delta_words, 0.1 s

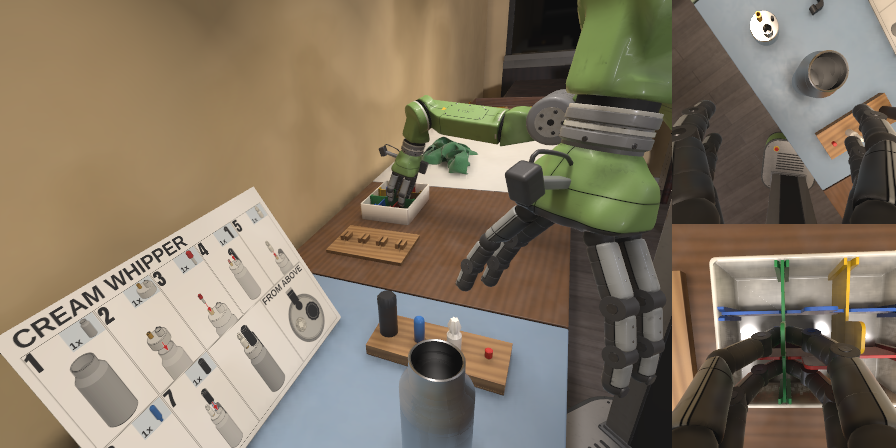R 127 459 1041, -27 95 13, 49 2 87, 0, tips 18 -6 146, 18 6 146, -18 6 145, -18 -6 146. L 156 247 273, -23 97 -12, -45 0 89, 126, tips 18 74 147, 18 -74 147, -18 -74 147, -18 74 147. Base. Camera 506, -5 45 89, 99 11 0

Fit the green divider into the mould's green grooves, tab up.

R left 1 down 5 away 1 tipaway 0t500526484i500463473m500466477r500531481 L right 0 B500500500
